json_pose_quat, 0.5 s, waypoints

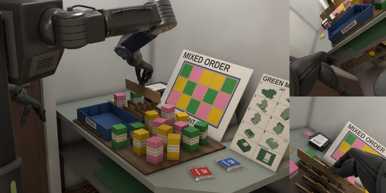R 593 -130 172, 10 13 -99, 90 -43 4, 0, tips 12 32 105, 19 42 106, 6 43 106, -8 35 48, -18 34 44. L 240 156 53, -8 0 -100, -98 21 8, 81, tips 13 10 103, 18 -89 104, 3 -90 105, -11 -90 102, -24 -88 86. Base. Camera -823 -977 678, 81 48 -33, 51 -86 0
{"right": {"position": [0.593, -0.130, 0.172], "rotation": [0.026, -0.842, -0.533, -0.077], "gripper": 0.000, "thumb": [0.012, 0.032, 0.105], "index": [0.019, 0.042, 0.106], "middle": [0.006, 0.043, 0.106], "ring": [-0.008, 0.035, 0.048], "little": [-0.018, 0.034, 0.044]}, "left": {"position": [0.240, 0.156, 0.053], "rotation": [0.030, 0.629, -0.776, -0.026], "gripper": 0.081, "thumb": [0.013, 0.010, 0.103], "index": [0.018, -0.089, 0.104], "middle": [0.003, -0.090, 0.105], "ring": [-0.011, -0.090, 0.102], "little": [-0.024, -0.088, 0.086]}, "base": [0.000, 0.000, 0.000]}

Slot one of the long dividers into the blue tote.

{"right": {"position": [0.473, -0.076, 0.159], "rotation": [0.021, -0.841, -0.533, -0.088], "thumb": [0.015, 0.049, 0.100], "index": [0.018, 0.038, 0.104], "middle": [0.004, 0.036, 0.102], "little": [-0.018, 0.035, 0.043]}, "left": {"position": [0.240, 0.157, 0.053], "rotation": [0.030, 0.629, -0.776, -0.025]}}
